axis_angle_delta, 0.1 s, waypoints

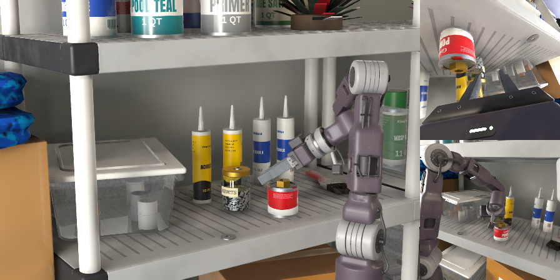R 482 69 118, 51 64 -57, -79 61 -2, 50. Camera -1155 697 563, 94 -27 -20, -28 -96 -1

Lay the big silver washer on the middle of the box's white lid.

position: -6.4 8.8 -5.2; rotation: -0.41 0.38 0.83 9.8
